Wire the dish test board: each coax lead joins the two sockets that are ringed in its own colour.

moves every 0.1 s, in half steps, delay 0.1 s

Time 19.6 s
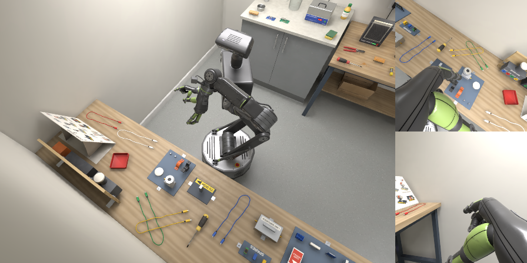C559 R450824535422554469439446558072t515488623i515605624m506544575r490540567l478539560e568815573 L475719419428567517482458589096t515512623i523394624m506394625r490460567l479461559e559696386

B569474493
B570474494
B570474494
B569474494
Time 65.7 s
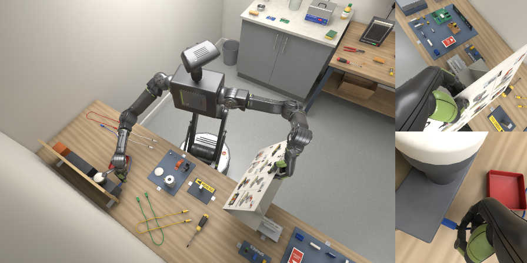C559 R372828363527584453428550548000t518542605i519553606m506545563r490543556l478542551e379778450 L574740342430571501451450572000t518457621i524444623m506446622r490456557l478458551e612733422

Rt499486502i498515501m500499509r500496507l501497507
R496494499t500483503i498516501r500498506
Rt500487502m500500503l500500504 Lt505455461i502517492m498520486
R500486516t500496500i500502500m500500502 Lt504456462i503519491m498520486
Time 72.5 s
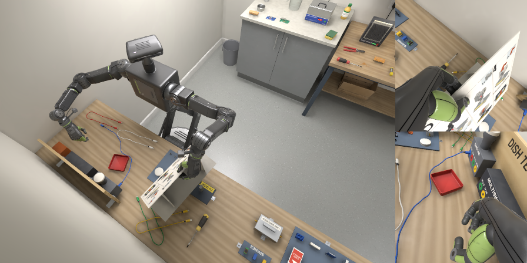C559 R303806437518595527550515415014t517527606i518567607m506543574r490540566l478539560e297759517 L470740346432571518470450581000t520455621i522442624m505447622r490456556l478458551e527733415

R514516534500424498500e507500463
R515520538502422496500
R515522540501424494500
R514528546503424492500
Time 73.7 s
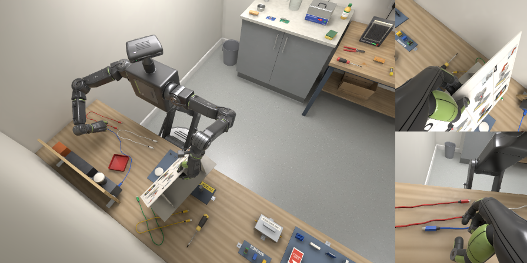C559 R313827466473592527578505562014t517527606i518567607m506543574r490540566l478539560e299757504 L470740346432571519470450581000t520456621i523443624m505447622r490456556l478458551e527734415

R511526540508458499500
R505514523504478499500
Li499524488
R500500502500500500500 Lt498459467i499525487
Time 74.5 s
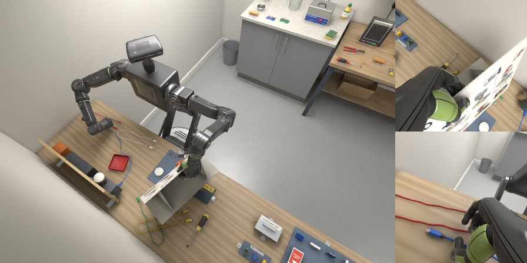C559 R315833475464591522553500585014t517527606i518567607m506543574r490540566l478539560e299757503 L470740346432571519470450581000t520457622i524444624m506447622r490457556l478458551e527733415

R457536521500498500500
R461538519
R474536513
R485532510
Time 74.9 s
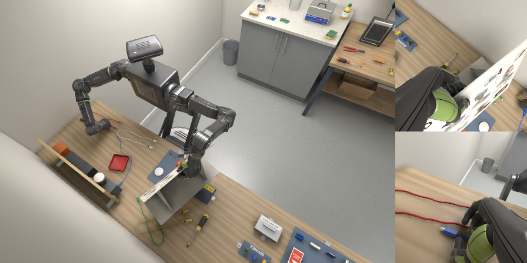C559 R307840478464591522552500585014t517527606i518567607m506543574r490540566l478539560e299760505 L470740346432571519470450581000t520457622i525444624m506447622r490456556l478458551e527733415

R493518505
Ri500500502
R496508503t500504500i499502502
hold
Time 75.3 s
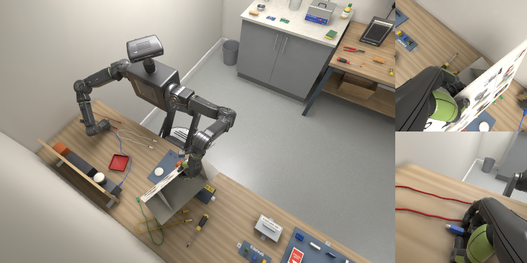C559 R306844479464591523552499585013t517527606i518567606m506543574r490540566l478539560e300762505 L470740346432571519470450581000t520457622i525444624m506447622r490456556l478458551e527733415

Rt500504500
hold
Rt500502500
Rt500498500
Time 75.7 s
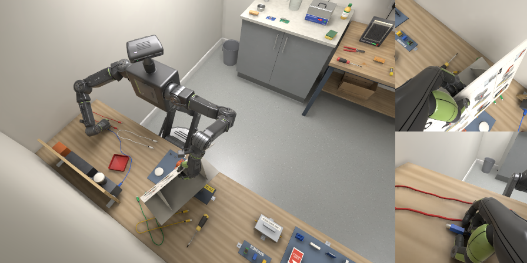C559 R305844479465591523552499585010t518531606i517568606m506543574r490540566l478539560e300762505 L470740346432571519470450581000t520457622i525444624m506447622r490456556l478458551e527733415

Rt500501499i500498501m500500499r500500499l501500499
Rt501506497i501493499m500500497r500500497l501500497
Rt501513494i502488496
Rt501512495i502487496m500500497r500500497l501500497
Rt499497503i499506503m500500503r500500503l500500502
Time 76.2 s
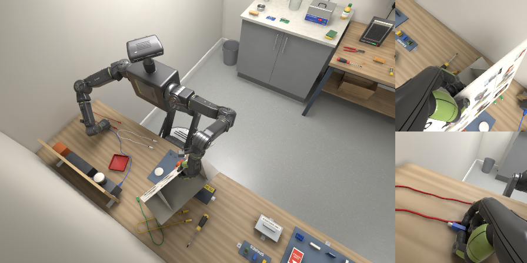C559 R305844479465591523552499585000t518538603i518563604m506544571r490540563l479539557e300762505 L470740346432571519470450581000t520457622i525444624m506447622r490456556l478458551e527733415

Rt500496502i500499503m500500502r500501502l500500502
Rt501503499i501493500m500500499r500501499l500501500
Rt501507496i501491499m500500497r500500497l500500497
Rt500508496i501490498m500500497r500500497l500500497
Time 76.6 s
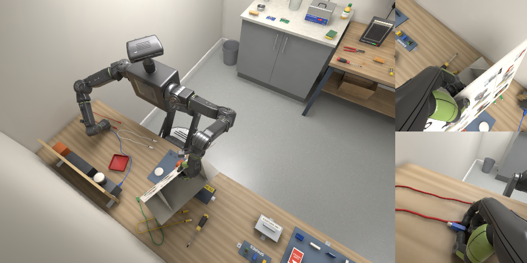C559 R305844479464591523552499585000t518537604i519562605m507543572r490540563l479540558e300762505 L470740346432571519470450581000t520457622i525444624m506447622r490456556l478458551e527733415

Rt500508496i501490497m500500497r500500497l500500498
Rt501509496m500500497r500500497l501501498
Rt501510495i502489497m500500497l501501498
Ri502488496m500500497r500501497l500501498
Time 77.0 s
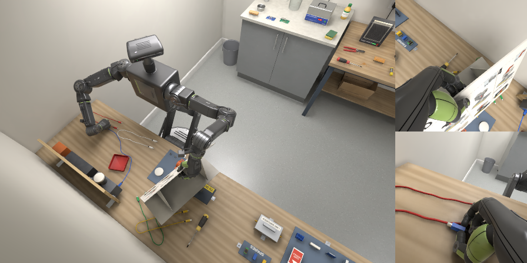C559 R305844479464591523552499585000t518538605i518561605m507544568r490540560l479540554e300762506 L470740346432571519470450581000t520457622i525444624m506447622r490456556l478458551e527733415

Rt501511494m500500497l500500498 Lt499456464
Ri502487495m500500497l500501498
Rm500501498r499501499
R496506499
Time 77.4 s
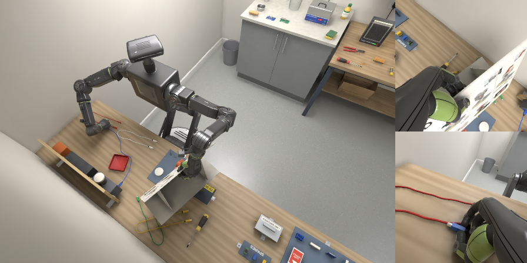C559 R306844479464591523552499585000t518538605i518561605m507544564r490541557l479541552e300762506 L470740346432571519470450581000t520457622i525444624m506447622r490456556l478458551e527733415

hold
Rt501512493m500501499r500501499l500500499
hold
hold
Rt501510494i502488496m500500501
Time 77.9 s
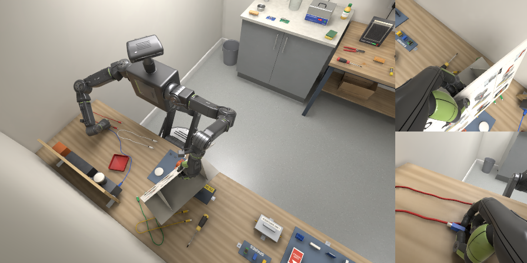C559 R306844479464591523552499585001t518538605i518561605m507545563r490542556l478542551e300761506 L470740346432571519470450581000t520457622i525444624m506447622r490456556l478458551e527733415

Rt500503498i501494499m500499504r500500503l500499501
Rt500493500i500502501m500499508r500499504l501498506
Rt499489503i499506502m500499510r500498506l501498505
Rt499488503i498507502r500499503
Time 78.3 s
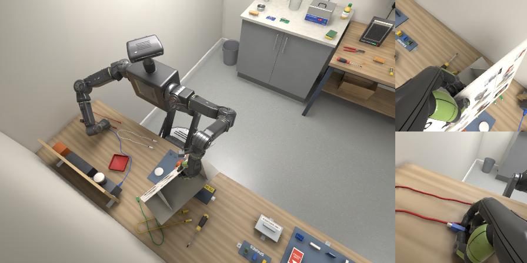C559 R306844479464591523552499585001t518536605i518561606m507544567r490542559l478540553e300761506 L470740346432571519470450581000t520457622i525444624m506447622r490456556l478458551e527733415

Rt499494501i498507503r500500502l500500502
Rr500500502l500500502
Ri498506504
R504494502t500498500i499506504r500500502l500500502
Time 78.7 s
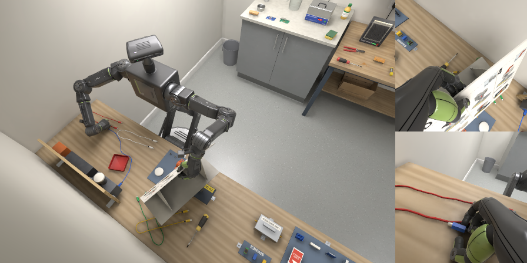C559 R305844479464591522552500585012t517527606i518565605m507544574r490541563l479539557e300761505 L470740346432571519470450581000t520457622i525444624m506447622r490456556l478458551e527733415

R512466498t500498501i498507505r500500502
R526448489t500500501e497474494
R541448477t500501500i500499499l501500501e501474480
R543464475i501496498r500499501
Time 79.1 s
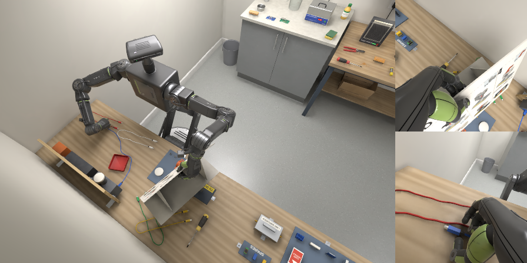C559 R308838477464591522552500585017t517526607i516571610m507544574r490541565l478539559e299758505 L470740346432571519470450581000t520457622i525444624m506447622r490456556l478458551e527733415

Ri501496498
R504494499
R498500504
hold
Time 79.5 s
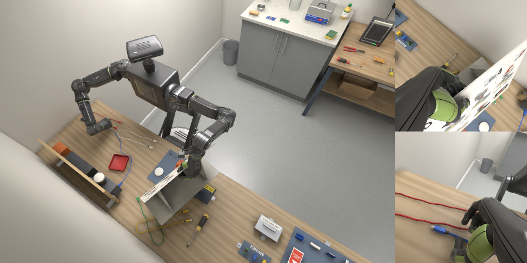C559 R313833474464591522552500585014t517527606i517567608m507544574r490540566l479539560e300757502 L470740346432571519470450581000t520457622i525444624m506447622r490456556l478458551e527733415

hold
R486512514
R473526525
R468536528
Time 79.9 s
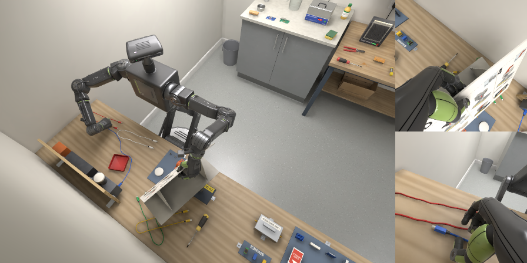C559 R312834475464591522552500585014t517527606i517567608m507544574r490540566l479539560e299757503 L470740346432571519470450581000t520457622i525444624m506447622r490456556l478458551e527733415

R473538525
R480536518500498500500
R487530510
R495518505
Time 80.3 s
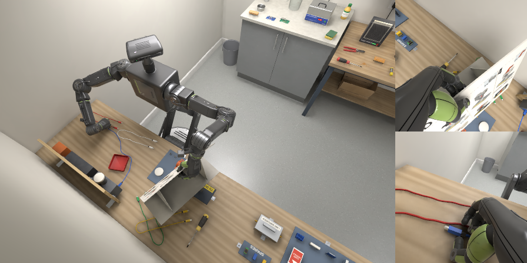C559 R306842479464591522552500585014t517527606i517567608m507544574r490540566l479539560e299760506 L470740346432571519470450581000t520457622i525444624m506447622r490456556l478458551e527733415

R496508503
Rt500503500i499501501
hold
Rt500503500
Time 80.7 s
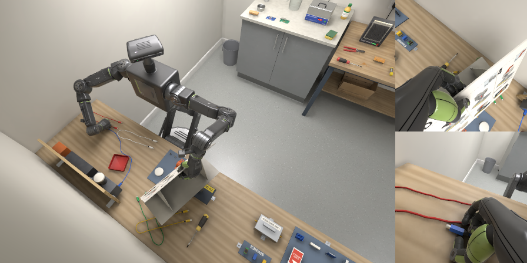C559 R306844480464591522552499586013t517527606i518567606m507544574r490540566l479539560e299761506 L470740346432571519470450581000t520457622i525444624m506447622r490456556l478458551e527733415

Rt500503501i500502502
hold
Rt500502500
Rt499502500i499502502
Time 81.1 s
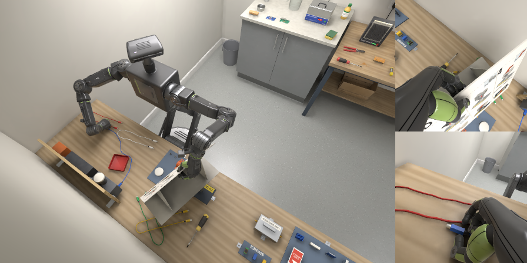C559 R306844480464591522552499586011t518530606i518568606m507544574r490540566l479539560e299761506 L470740346432571519470450581000t520457622i525444624m506447622r490456556l478458551e527733415

hold
Rt499502500
Rt500499499i500500501
Rt500504498i500495500m500500498r500501498l500500498
Rt501509496i502490498m500500497r500500497l500500497
Rt501512494i502488496m500500497r500500497
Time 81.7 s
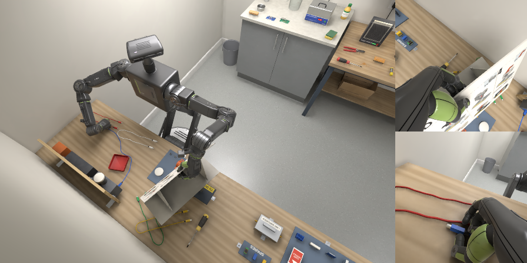C559 R306844480464591523552499586008t518532605i518568605m507544574r490540566l479539559e299761506 L470740346432571519470450581000t520457622i525444624m506447622r490456556l478458551e527733415

Rt501510496i502489497m500500497r500500497l501500497
Rm500500497r500500497
Rt501509496i501490498m500500497l501501498
Rt501509495m500500497r500500497l500500498
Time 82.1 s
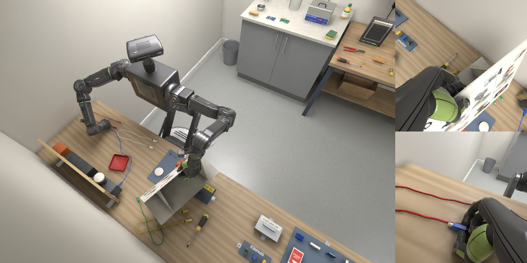C559 R306844480464591522552499586000t518538604i519563604m507544569r490540562l479539555e299761506 L470740346432571519470450581000t520457622i525444624m506447622r490456556l478458551e527733415

Rt501510495i502489497m500500497l500500498
Ri502488496m500500497r500501497l500500498
hold
Rt501511494m500501497l500501499
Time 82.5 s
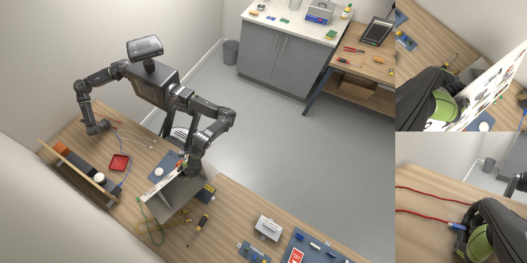C559 R306844480464591522552499586000t518539604i519563605m507544566r490540559l479540553e299761506 L470740346432571519470450581000t520457622i525444624m506447622r490456556l478458551e527733415

Rr499501499l500501499
hold
hold
Rr500501499l500501499
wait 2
Rr500501500
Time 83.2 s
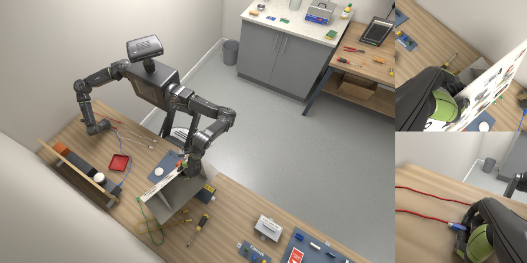C559 R306844480464591522552499586000t518539605i518562605m507545563r490542556l478542551e299761506 L470740346432571519470450581000t520457622i525444624m506447622r490456556l478458551e527733415

Rt500504497i501493498m500499503r500499502l500499501
Rt500494501i500500501m500499506r500499504l501499503
Rt499489502i499504503m500498508r500499506l501498508
R498504500t499488502i499506503m500499508r500499505
Rt499490503m500500506
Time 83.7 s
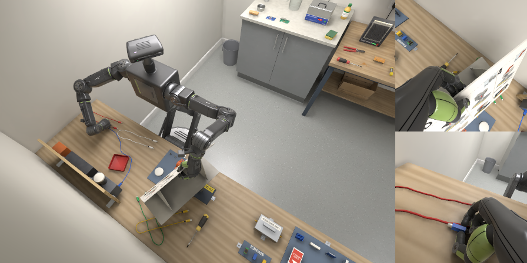C559 R306844480464591522552499586004t518534605i518562605m507543568r490541560l479540555e299761506 L470740346432571519470450581000t520457622i525444624m506447622r490456556l478458551e527733415

Rt499494502i498506504r500500504
Rt499495501i498506504r500500505l500500501
R504498502t499496501i498506504r500500505
R510472499i498507504r500500501
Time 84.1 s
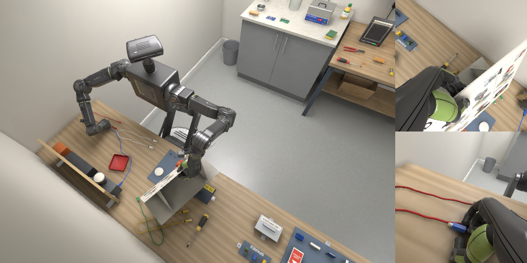C559 R305844479464591522552500586013t518526606i518565606m507543574r490540566l479539559e299761506 L470740346432571519470450581000t520457622i525444624m506447622r490456556l478458551e527733415

R523450491t500501500r500500499
R539446479t500503500i500501500
R545460475i500497498r500500499
R526480485i501496498e504492480
